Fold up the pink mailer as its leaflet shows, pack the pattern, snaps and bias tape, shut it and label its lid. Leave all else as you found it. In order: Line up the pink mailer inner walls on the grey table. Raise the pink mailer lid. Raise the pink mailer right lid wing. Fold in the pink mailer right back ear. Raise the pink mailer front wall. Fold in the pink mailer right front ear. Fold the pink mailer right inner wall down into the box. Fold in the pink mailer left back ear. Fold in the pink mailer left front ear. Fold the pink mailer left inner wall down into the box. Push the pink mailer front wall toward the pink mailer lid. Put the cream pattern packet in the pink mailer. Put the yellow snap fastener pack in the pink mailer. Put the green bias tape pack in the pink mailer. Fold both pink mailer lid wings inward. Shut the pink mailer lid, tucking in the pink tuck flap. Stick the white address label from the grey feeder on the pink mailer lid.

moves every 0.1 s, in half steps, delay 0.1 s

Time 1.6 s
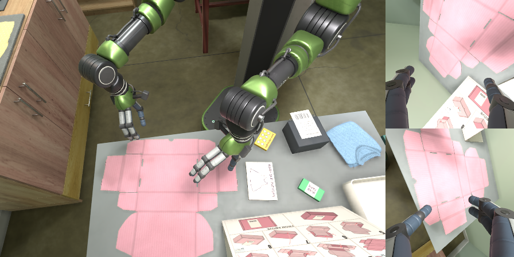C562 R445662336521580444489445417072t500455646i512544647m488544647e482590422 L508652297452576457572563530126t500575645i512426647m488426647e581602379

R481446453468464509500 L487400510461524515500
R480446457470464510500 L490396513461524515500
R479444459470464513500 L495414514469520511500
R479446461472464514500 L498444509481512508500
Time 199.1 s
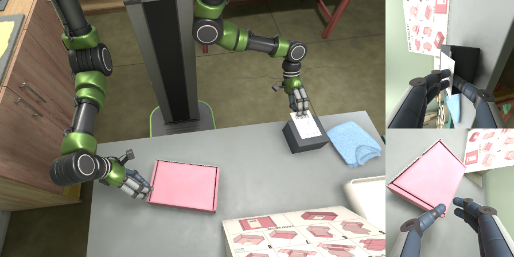C562 R455670289565571475535442426013t500484646i512514647m488515647e416621376 L596686363517529406495596529000t500509645i512493647m488494647e507623415

hold
L497492508t500493497i500507497
L497484513m500507497
L496474522
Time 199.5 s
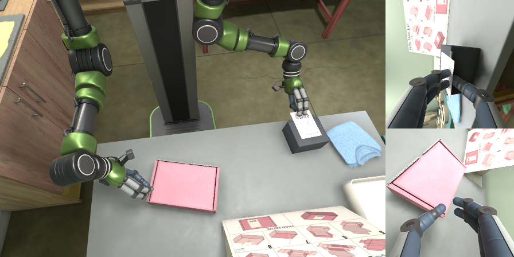C562 R455670289565571475535442426013t500484646i512514647m488515647e416621376 L596685363517529406495596529000t500508645i512494647m488494647e507623415

L494464531t500493497i500507497m500507497
L493446535504500501500
L494430528509500502500
L493414510516502502500
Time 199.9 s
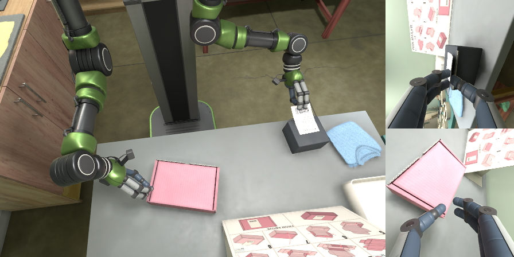C562 R455670289565571475535442426013t500484646i512514647m488515647e416621376 L596679367517530406495595530000t500508645i512495646m488495646e505623414

L488408483520502503500
L476428442516504502500
L462456405509508502500
L450482381502510501500
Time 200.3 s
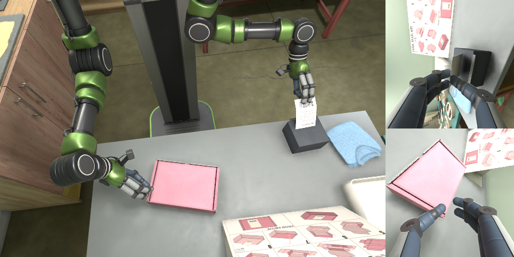C562 R455670289565571475535442426013t500484646i512514647m488515647e416621376 L593667363515540410494592540000t500508645i512495646m488495646e501622415

L447494369500510500500
L445498368497510500500
L444500366497512500500
L438500367497512500500
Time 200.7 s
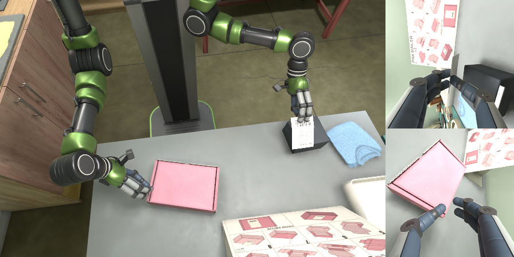C562 R455670289565571475535442426013t500484646i512514647m488515647e416621376 L585665342510541409496591540000t500508645i512495646m488495646e502622423

L431500369497512500500
L421500377498512499500
L412500385497512500500
L396502398497512500500
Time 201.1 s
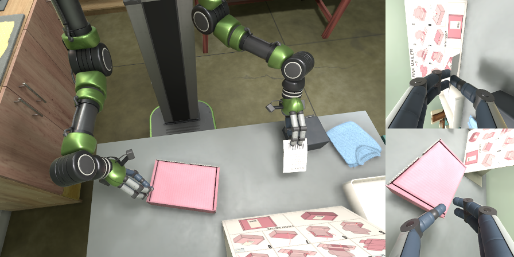C562 R455670289565571475535442426013t500484646i512514647m488515647e416621376 L574666321505540409498592540000t500508645i512495646m488495646e510623427

L386502413497510500500
L372502430500510500500
L364502447500510500500
L360502463500510500500
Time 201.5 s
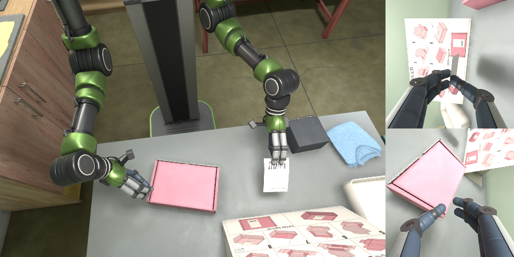C562 R455670289565571475535442426013t500484646i512514647m488515647e416621376 L555666307500540408501592540000t500508645i512495646m488495646e516623428

L356502478500510500500
L355502492500510500500
L353502501500510500500
L352502506
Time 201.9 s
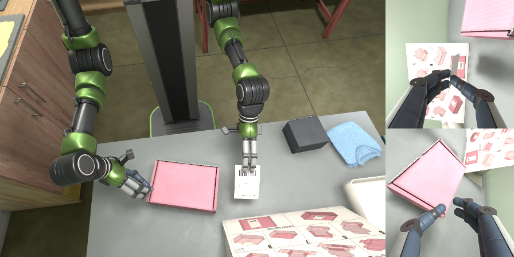C562 R455670289565571475535442426013t500484646i512514647m488515647e416621376 L532667303495540409503592540000t500508645i512495646m488495646e520623432

L353502508499508502500
L352502510500508503500
L353502511502508501500
L352502510502508501500
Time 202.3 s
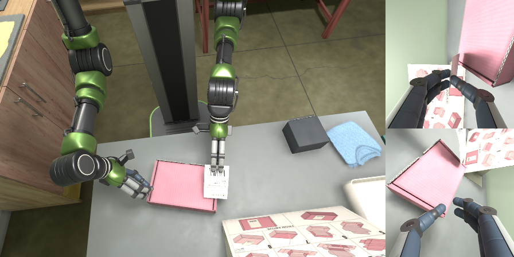C562 R455670289565571475535442426013t500484646i512514647m488515647e416621376 L508667304492540409504592540000t500508645i512495646m488495646e526623433

L357504509500508500500
L376512508494508501500
L403520509490506503500
L440518507490504503500
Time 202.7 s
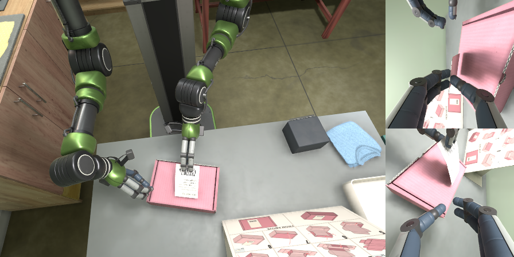C562 R455670289565571475535442426013t500484646i512514647m488515647e416621376 L486668305489539409506592539000t500508645i512495646m488495646e530624427

L471512505
hold
hold
hold
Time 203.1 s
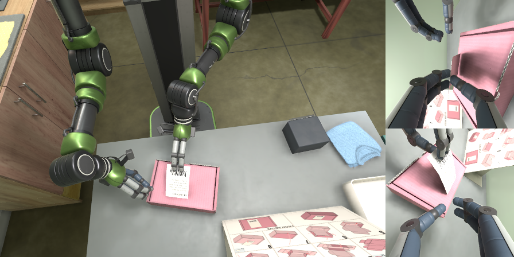C562 R455670289565571475535442426013t500484646i512514647m488515647e416621376 L480670305487536408505593536000t500508645i512495646m488495646e530624425

L499498502500506500500
L497498500499510502500
L497508500494510501500
L499520502492506501500
L501528506492502501500
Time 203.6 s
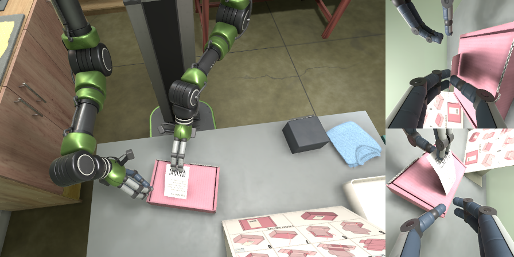C562 R455670289565571475535442426013t500484646i512514647m488515647e416621376 L480670305484535408506594535000t500508645i512495646m488495646e530624425

L501530508
L503530510500500500500
R507500500 L502530511507500498500
R538504496 L503526510518500496500
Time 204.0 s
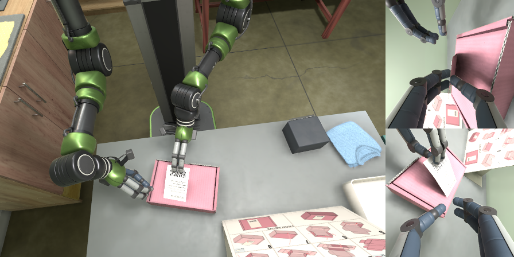C562 R455670289565571475535442426013t500484646i512514647m488515647e416621376 L480675306483532407506595532000t500508645i512495646m488495646e531624426

R576508493 L501522508526500495500
R605512487 L501518506538500494500
R615516487 L500512503540500493500
R594524492 L500506503532500494500
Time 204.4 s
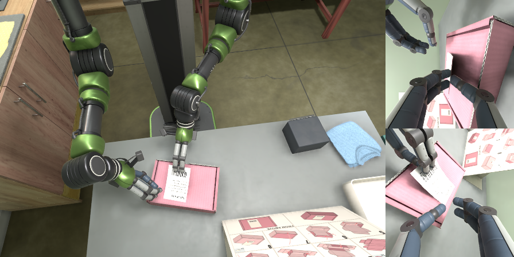C562 R464672288565571475535442426013t500484646i512514647m488515647e419621374 L480680307484544412508590543000t500508645i512495646m488495646e529624424

R568532497
R537538501
R519540502498502499500
R508540503
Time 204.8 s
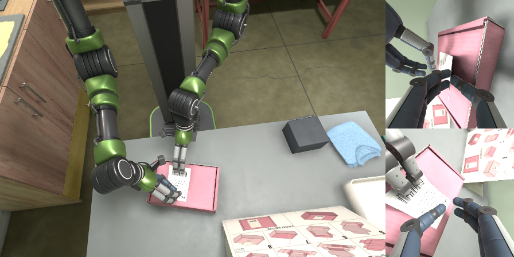C562 R477677286565572475535443426013t500484646i512514647m488515647e423619370 L480681307485556419510583555000t500508645i512495646m488495646e527624419

R505538504
R502526504 L499498502
hold
hold
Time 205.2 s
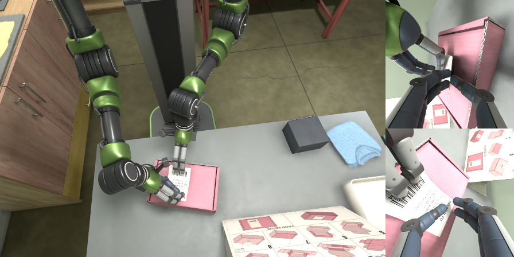C562 R478682287566571474534442426011t500487645i512514647m488515647e423619370 L480681308485556419510583555000t500508645i512495646m488495646e527624419

Rt500495501
R500506500
Rt500493502
Rt500492503
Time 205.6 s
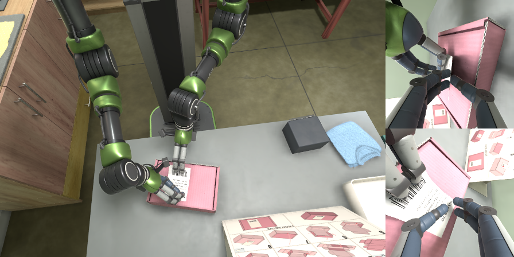C562 R478683287566571474534442426009t500488644i512514647m488515647e423619370 L480681308485556419510583555000t500508645i512495647m488495646e527624419

Rt500491503 Lt500497499i500504499m500504499
L500496500t500499500i500501500m500501500
Rt500490504 L500494500t500502500i500498500m500498500
Rt500489504 L500492500t500503500i500497500m500497500
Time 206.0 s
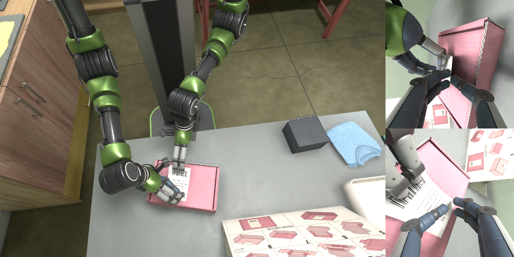C562 R478683287566571474534442426010t500487644i512514647m488515647e423619370 L480681308485556419510583555000t500508645i512494647m488495647e527624419

Lt500504500i500496500m500496500
Rt500488504 L500494503t500509500i500490500m500490500
L500494503t500515500i500487500m500486500
Rt500487504 L500494503t500516500
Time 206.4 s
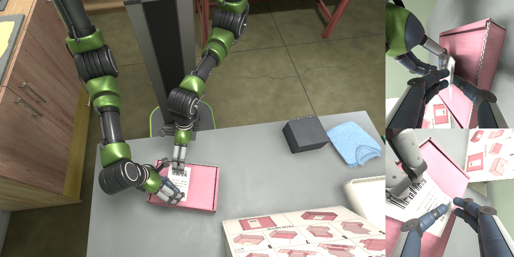C562 R478682287566571474534442426011t500487644i512514647m488515647e423619370 L480680308485556419510583555006t500513645i512490647m488490647e527624419

L500494503t500513499
Rt500487504 Lt500508499
Rt500486504 Lt500504499
Lt500501500i500499500
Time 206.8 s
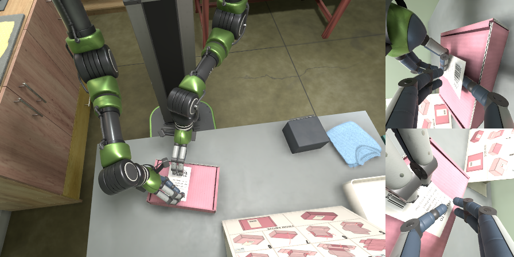C562 R478682287566571474534442426012t500486645i512514647m488515647e423619370 L480679307485556418510583555033t500529645i512479647m488479647e526624419

Rt500486504 Lt500499500
Lt500498500
Rt500485504 Lt500497500
Lt500497500
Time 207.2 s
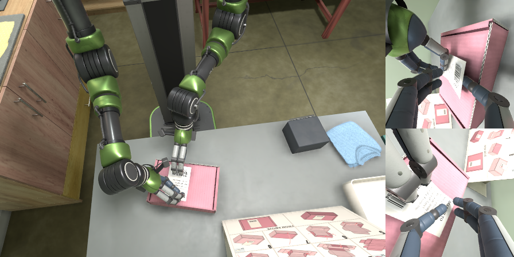C562 R478682286566571474534442426012t500485645i512514647m488515647e423619370 L480679307485556418510583555034t500529645i512479647m488478647e527624419

L502500507t500496500
Rt500485504 L503500512
Rt500484504 L504498521t500497500
L505498526
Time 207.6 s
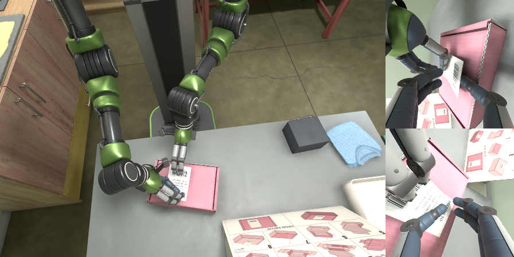C562 R478682286566571474534442426012t500485645i512514647m488515647e423619369 L480679308485556418510583555030t500525645i512479647m488478647e527624420

L506498532
L506498538t500499499
Rt500485504 L504498541
L506498545
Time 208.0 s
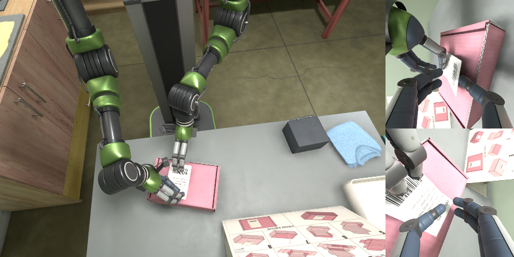C562 R479682287566571475534442426014t500484645i512514647m488515647e423619370 L481679311485555418510583554028t500524646i512479647m488478647e528624422

L512496547506502502500
L522494540510506510500
Rt500486504 L533494515515512519500t500499500
L542496494521516526500
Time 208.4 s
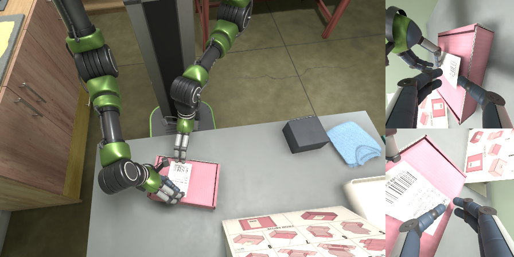C562 R479682287566571474534442426014t500483645i512514647m488515647e423619369 L483678318483557419510582556027t500523645i512479647m488478647e531623428

L546496482524518531500
L548496476525518534500
L549496475525520534500
L549496475525520534500
